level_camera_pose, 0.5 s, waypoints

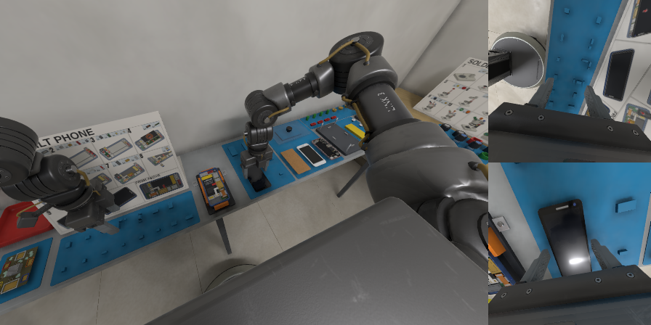R 45 535 399, 0 100 0, 90 0 43, 79. L -372 459 174, 0 100 0, -42 0 91, 60. Base. Camera 564, 0 77 64, 100 0 0
R511634350500600500590500543079 L407615294500600500458500591060 B500500500

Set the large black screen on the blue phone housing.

R511636350500600500591500542079 L407615293
